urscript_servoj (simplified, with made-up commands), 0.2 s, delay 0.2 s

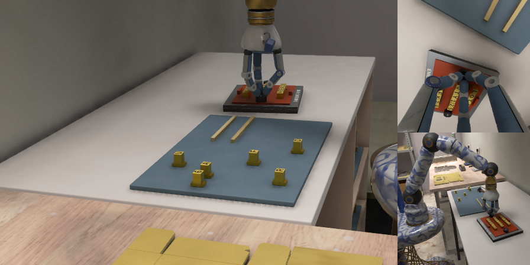R joints 14 26 -9 98 5 56 -20, 496 -169 50, 1 0 -100, 100 -8 1, 7, tips 0 -11 146, 10 6 147, -10 6 147. Torso joints 462. Base. Camera 165 1185 395, 32 -90 -31, -94 -33 -3
servoj([0.2504, 0.4457, -0.1532, 1.7175, 0.0806, 0.9780, -0.3559])
rq_move(242)
set_thumb([0.000, -0.011, 0.146])
set_index([0.010, 0.006, 0.147])
set_middle([-0.010, 0.006, 0.147])
set_torso([0.462])
set_base([0.000, 0.000, 0.0000])

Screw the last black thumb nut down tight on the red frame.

servoj([0.4145, 0.4442, 0.0551, 1.7147, -0.0225, 0.9796, -1.2621])
set_middle([-0.011, 0.006, 0.147])
set_base([0.000, 0.000, -0.0001])
